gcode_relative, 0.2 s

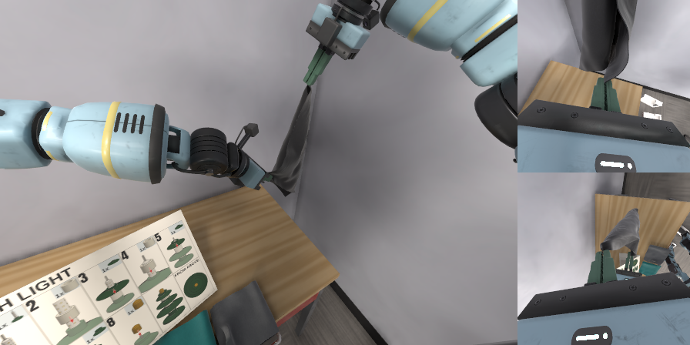R 581 -183 1403, 36 29 -89, -67 -58 -46, 2. L 509 -70 1164, 46 -61 -64, -85 -51 -13, 2. Base. Head -6 34. Camera 113 -8 1452, 82 -8 -57, -10 -100 0

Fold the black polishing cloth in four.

T1 G91 G1 X4.8 Y-10.3 Z-12.5 A1.3 B0.9 C-0.9 S0.4
T2 G91 G1 X-0.8 Y5.7 Z-0.6 A3.6 B0.7 C0.9 S0.0
